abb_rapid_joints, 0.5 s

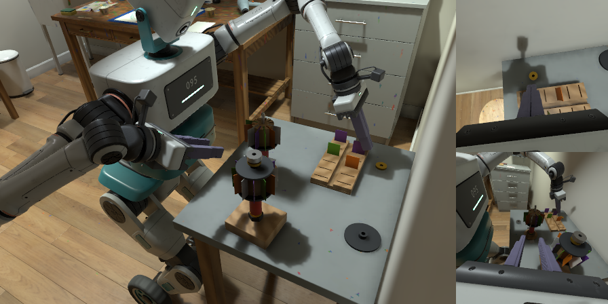R joints 145 97 -117 137 -44 62 -31, 306 -158 184, 21 81 -54, 97 -25 0, 36. L joints 125 33 -125 98 -85 60 62, 582 179 56, 42 1 -91, 1 -100 0, 0. Torso joints 200. Base. Camera 686 -653 652, -44 65 -61, 86 51 -7
T_ROB_R: MoveAbsJ [144.8,96.7,-116.7,137.4,-44.3,62.5,-31.4], vmax, fine, tool0;
T_ROB_R: g_MoveTo 35.6;
T_ROB_L: MoveAbsJ [124.7,32.5,-125.4,97.6,-85.3,59.5,61.8], vmax, fine, tool0;
T_ROB_L: g_MoveTo 0.0;
Set_torso [199.6];
Set_base [0.0,0.0,0.0];

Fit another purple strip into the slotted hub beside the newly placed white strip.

T_ROB_L: MoveAbsJ [128.1,32.4,-122.5,95.9,-81.1,64.6,59.6], vmax, fine, tool0;
